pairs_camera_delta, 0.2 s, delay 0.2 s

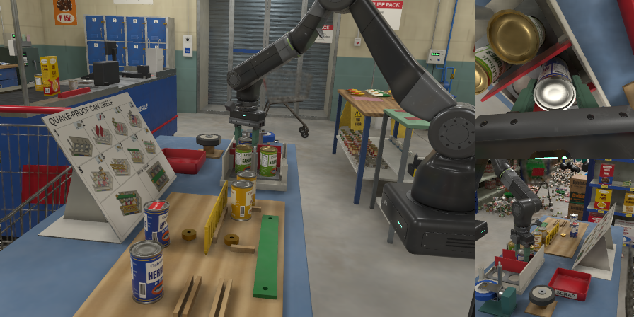R 28 -41 1247, -3 95 30, -82 -19 53, 53. Base. Camera 419, 4 -96 -29

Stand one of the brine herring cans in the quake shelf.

position x=+0 y=+7 z=+2 grip=-10 | base forward=+0 left=+0 turn_left=+0.0
